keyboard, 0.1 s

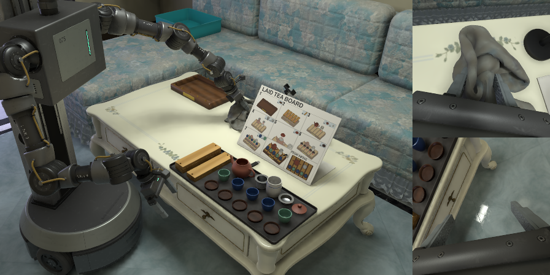R -132 957 1059, 49 87 -2, -20 9 -97, 110. L 203 993 1846, 56 81 18, 31 -1 -95, 48. Base. Camera 1505, 0 54 84, 100 0 0

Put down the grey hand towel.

R> w1 L> w1 z32
